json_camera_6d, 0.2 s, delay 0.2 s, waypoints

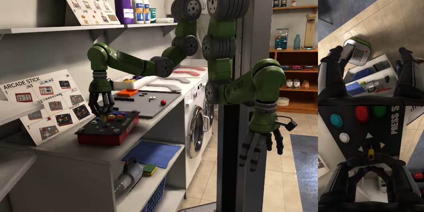R -249 31 1141, 0 99 17, 93 6 -37, 9, tips 18 -12 147, 18 13 146, -18 5 145, -18 -6 146. L 317 155 815, 5 95 29, -79 22 -58, 126, tips 18 74 147, 18 -74 147, -18 -74 147, -18 74 147. Base. Camera 477, -5 -96 -29
{"right": {"position": [-0.249, 0.031, 1.141], "rotation": [0.376, -0.155, 0.914, 0.927, 0.063, -0.370], "gripper": 0.009, "thumb": [0.018, -0.012, 0.147], "index": [0.018, 0.013, 0.146], "middle": [-0.018, 0.005, 0.145], "ring": [-0.018, -0.006, 0.146]}, "left": {"position": [0.317, 0.155, 0.815], "rotation": [0.616, 0.203, -0.761, -0.786, 0.217, -0.579], "gripper": 0.126, "thumb": [0.018, 0.074, 0.147], "index": [0.018, -0.074, 0.147], "middle": [-0.018, -0.074, 0.147], "ring": [-0.018, 0.074, 0.147]}, "base": [0.000, 0.000, 0.000]}

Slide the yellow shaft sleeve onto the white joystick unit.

{"right": {"position": [-0.250, 0.036, 1.138], "rotation": [0.375, -0.226, 0.899, 0.927, 0.065, -0.370], "gripper": 0.000, "thumb": [0.018, -0.002, 0.143], "index": [0.018, -0.001, 0.140], "middle": [-0.018, -0.007, 0.140], "ring": [-0.018, 0.007, 0.140]}, "left": {"position": [0.317, 0.156, 0.814], "rotation": [0.616, 0.202, -0.761, -0.786, 0.216, -0.579], "gripper": 0.126, "thumb": [0.018, 0.074, 0.147], "index": [0.018, -0.074, 0.147], "middle": [-0.018, -0.074, 0.147], "ring": [-0.018, 0.074, 0.147]}, "base": [0.000, -0.001, 0.000]}
